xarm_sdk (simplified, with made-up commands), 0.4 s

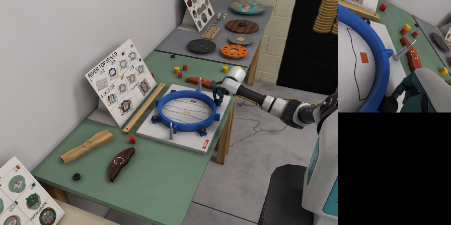R 479 -624 52, -1 0 -100, 71 -70 -1, 17, tips 16 25 125, 15 67 126, 7 45 69, -10 41 63, -21 40 56. Base. Camera 203 648 970, 31 -72 -61, -92 -39 -1
arm.set_servo_cartesian([479.1, -624.2, 51.6, -179.6, 0.2, 45.4])
arm.set_gripper_position(146)
arm.move_thumb(16.3, 24.6, 124.6)
arm.move_index(14.7, 67.2, 125.7)
arm.move_middle(6.8, 45.0, 69.1)
arm.move_ring(-9.6, 41.1, 62.7)
arm.move_little(-21.3, 40.3, 56.4)
base.move(0.0, 0.0, 0.0)

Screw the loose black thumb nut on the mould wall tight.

arm.set_servo_cartesian([479.6, -623.9, 51.8, -179.6, 0.2, 45.4])
arm.set_gripper_position(102)
arm.move_thumb(-1.8, 29.5, 124.6)
arm.move_index(32.1, 62.4, 125.6)
arm.move_middle(6.8, 45.0, 69.2)
arm.move_ring(-9.6, 41.1, 62.9)
arm.move_little(-20.7, 40.4, 55.5)
base.move(0.1, 0.1, 0.0)
